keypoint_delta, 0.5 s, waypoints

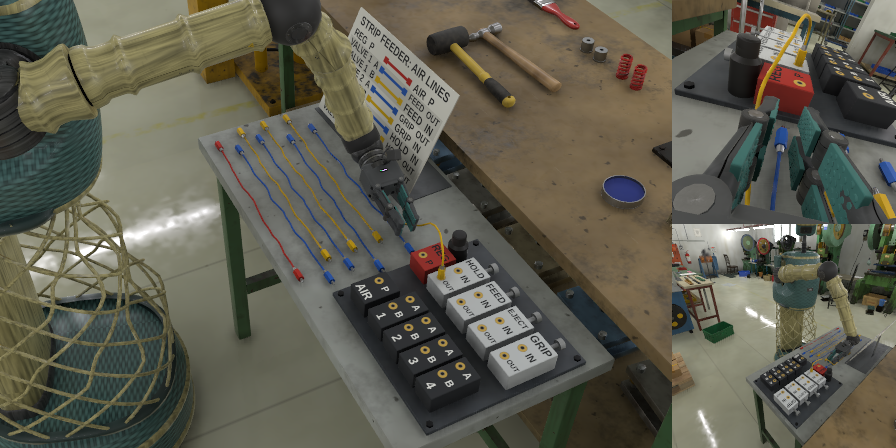R 151 1261 1344, 39 29 -87, -91 1 -41, 22. Base. Camera 2052, 0 69 73, 100 0 0

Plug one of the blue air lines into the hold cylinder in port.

R504512477500500501500500501 B500500500
